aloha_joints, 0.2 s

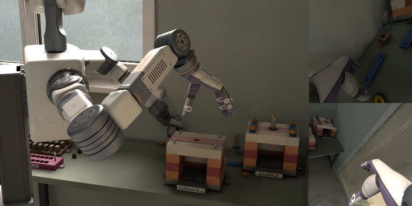R joints 109 89 -75 125 -92 88 -145, 420 -381 491, 0 0 -100, 100 0 0, 96, tips 15 -12 123, 21 106 124, 4 106 125, -13 107 122, -28 104 102. L joints 78 52 -123 74 40 -38 98, 609 452 54, 1 0 -100, -84 -55 -1, 54, tips 15 0 124, 15 -94 126, 6 -44 74, -10 -40 66, -22 -39 60. Torso joints 819. Base. Camera -41 -1502 896, 26 92 -30, 96 -27 0
[1.364, 0.903, -2.144, 1.297, 0.696, -0.665, 1.708, 0.57, 0.015, 0.000, 0.124, 0.015, -0.094, 0.126, 0.006, -0.044, 0.074, -0.010, -0.040, 0.066, -0.022, -0.039, 0.060, 1.905, 1.557, -1.307, 2.175, -1.601, 1.535, -2.523, 1.00, 0.015, -0.012, 0.123, 0.021, 0.106, 0.124, 0.004, 0.106, 0.125, -0.013, 0.107, 0.122, -0.028, 0.104, 0.102, 0.819, 0.000, 0.000, 0.000]

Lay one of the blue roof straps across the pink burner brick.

[1.340, 0.830, -2.109, 1.232, 0.752, -0.769, 1.777, 0.42, 0.015, -0.013, 0.111, 0.015, -0.087, 0.120, 0.006, -0.044, 0.075, -0.010, -0.040, 0.067, -0.022, -0.039, 0.060, 1.905, 1.557, -1.307, 2.175, -1.601, 1.535, -2.523, 1.00, 0.015, -0.012, 0.123, 0.021, 0.106, 0.124, 0.004, 0.106, 0.125, -0.013, 0.107, 0.122, -0.028, 0.104, 0.102, 0.819, 0.000, 0.000, 0.000]
